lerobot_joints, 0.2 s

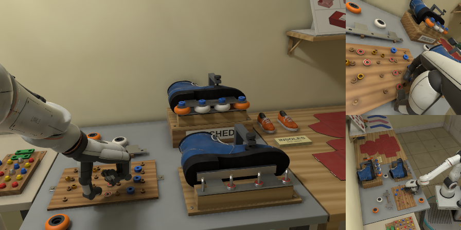R joints -23 -12 132 -56 51 65, 498 90 30, 0 0 -100, 89 -46 0, 16, tips 24 40 155, 25 93 156, 8 61 105, -14 57 94, -30 55 85. Torso joints 318. Base. Camera -110 -239 516, 90 20 -38, 19 -98 -5
{"j1.pos": -23.3, "j2.pos": -12.3, "j3.pos": 132.3, "j4.pos": -56.2, "j5.pos": 50.7, "j6.pos": 65.0, "grip.pos": 12, "thumb_x.pos": 23.9, "thumb_y.pos": 39.6, "thumb_z.pos": 154.9, "index_x.pos": 24.7, "index_y.pos": 93.1, "index_z.pos": 156.0, "middle_x.pos": 8.4, "middle_y.pos": 61.3, "middle_z.pos": 105.2, "ring_x.pos": -13.9, "ring_y.pos": 56.7, "ring_z.pos": 93.6, "little_x.pos": -30.1, "little_y.pos": 55.1, "little_z.pos": 84.9, "t1.pos": 318.0, "forward.pos": 0.0, "left.pos": 0.0, "turn_left.pos": 0.0}

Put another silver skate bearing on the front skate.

{"j1.pos": -23.0, "j2.pos": -12.3, "j3.pos": 132.3, "j4.pos": -56.0, "j5.pos": 50.4, "j6.pos": 64.8, "grip.pos": 12, "thumb_x.pos": 23.9, "thumb_y.pos": 39.7, "thumb_z.pos": 154.9, "index_x.pos": 24.6, "index_y.pos": 92.9, "index_z.pos": 156.0, "middle_x.pos": 8.3, "middle_y.pos": 61.5, "middle_z.pos": 105.5, "ring_x.pos": -14.0, "ring_y.pos": 56.7, "ring_z.pos": 93.6, "little_x.pos": -29.7, "little_y.pos": 55.0, "little_z.pos": 85.0, "t1.pos": 318.0, "forward.pos": 0.0, "left.pos": 0.0, "turn_left.pos": 0.0}
